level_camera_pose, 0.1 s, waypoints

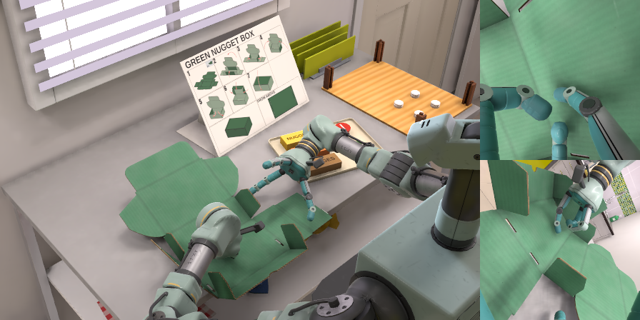R 85 1077 1187, -57 29 -77, -80 -40 44, 142, tips 0 -109 127, 95 55 129, -94 55 129. L -35 1148 1071, 4 86 51, 73 32 -60, 10, tips 0 0 146, 17 -9 108, -16 -10 108. Base. Camera 1164, 0 63 78, 100 0 0
R521769547443529423420460544142t500500500i500500500m500500500 L491787518504586551573532440010t500500500i500500500m500500500 B500500500

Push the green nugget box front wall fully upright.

R511774539444529423419460543142i501500499m499501499 L492789517505587549573531439023t500520508m500500501
